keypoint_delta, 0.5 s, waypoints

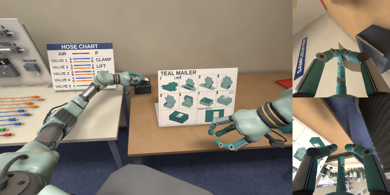R 247 373 232, -41 89 21, -80 -23 -56, 21, tips 0 -19 147, 16 9 147, -16 9 146. L -27 402 653, 88 24 41, -22 97 -10, 0, tips 0 7 145, 4 -4 145, -5 -3 146. Base. Head 20 40. Camera 1349, 0 65 76, 100 0 0

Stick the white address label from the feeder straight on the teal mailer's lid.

R500500500503501503496499498t500500500i500500500m500500500 L500494500492538496509464504t500474481i469519469m532518469
